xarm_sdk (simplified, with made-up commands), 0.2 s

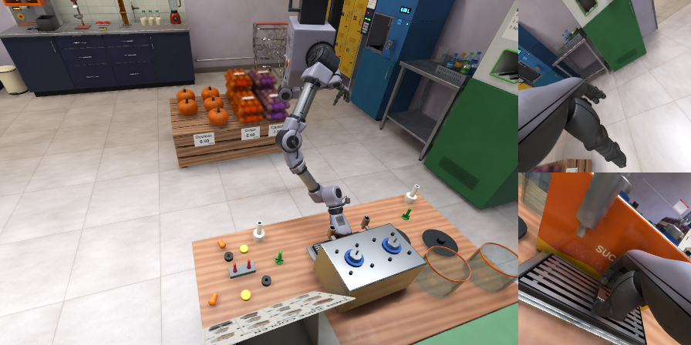R 176 -622 58, 7 -16 -99, 28 -94 17, 32, tips 15 23 124, 23 70 125, 5 71 125, -11 41 62, -27 38 57. L 340 340 293, 0 0 -100, -87 -50 0, 96, tips 15 12 123, 26 -105 124, 5 -106 125, -16 -106 122, -40 -102 103. Base. Camera -224 -1327 1038, 1 77 -64, 100 1 3
right.set_servo_cartesian([175.6, -622.1, 58.3, 170.2, -1.3, 16.7])
right.set_gripper_position(284)
right.move_thumb(15.1, 23.1, 124.0)
right.move_index(22.5, 69.9, 125.2)
right.move_middle(5.0, 70.6, 124.7)
right.move_ring(-11.5, 41.3, 62.3)
right.move_little(-27.2, 38.2, 56.7)
left.set_servo_cartesian([339.9, 340.5, 292.5, -179.8, 0.0, -60.1])
left.set_gripper_position(850)
left.move_thumb(15.0, 12.0, 123.1)
left.move_index(25.9, -105.4, 124.4)
left.move_middle(5.0, -106.2, 125.3)
left.move_ring(-16.1, -106.3, 121.7)
left.move_little(-39.7, -102.0, 103.2)
base.move(0.0, 0.0, 0.0)

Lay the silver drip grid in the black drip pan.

right.set_servo_cartesian([171.1, -611.1, 81.3, 170.6, -1.1, 16.7])
right.set_gripper_position(271)
right.move_thumb(14.8, 24.6, 124.2)
right.move_index(22.4, 69.5, 125.3)
right.move_middle(5.0, 70.5, 124.5)
right.move_ring(-11.5, 40.3, 66.3)
right.move_little(-27.4, 37.8, 59.1)
left.set_servo_cartesian([339.6, 340.0, 292.4, -179.8, 0.0, -60.1])
base.move(0.1, -0.1, 0.0)
